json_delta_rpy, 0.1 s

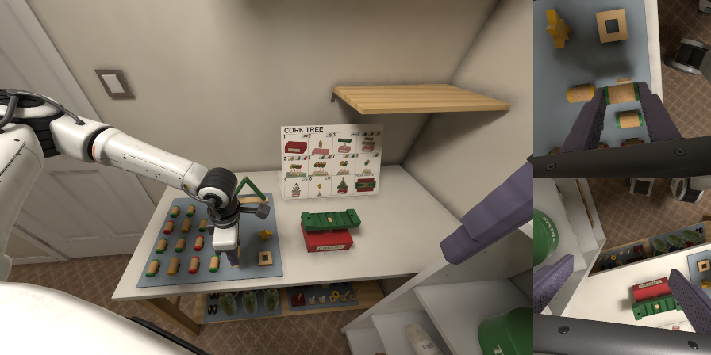R 310 -200 384, 0 0 -100, 0 100 0, 128. L 347 198 74, 0 -1 -100, -91 -42 0, 43. Base. Head 20 41. Camera 149 30 570, 71 26 -65, 35 -94 0

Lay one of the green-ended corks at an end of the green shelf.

{"left": {"position": {"x": 10.9, "y": -14.9, "z": 14.9}, "grip": 0.24}}
